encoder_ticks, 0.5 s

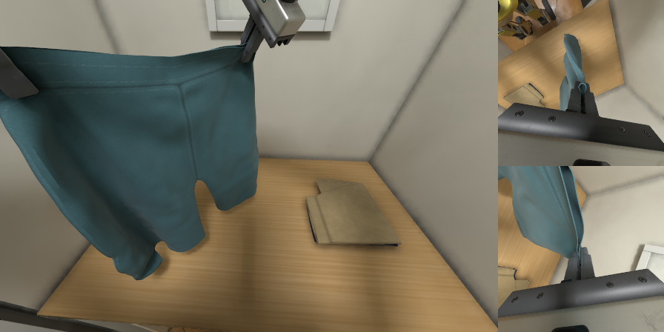R joints 128 19 -98 79 -71 60 -73, 538 33 522, 51 45 -73, 48 55 68, 3. L joints 162 54 -111 113 -49 109 17, 292 244 524, 18 7 -98, 62 76 17, 4. Torso joints 482. Base. Head 3 40. Camera 125 4 565, 76 4 -64, 5 -100 0
3500,2259,927,2944,1243,2733,1213,3,3891,2666,787,3331,1494,3286,2241,4,482,0,0,2048,2080,2504

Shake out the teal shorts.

3426,2206,958,2894,1219,2614,1131,0,3878,2691,830,3378,1475,3324,2381,6,483,0,0,2048,2081,2503
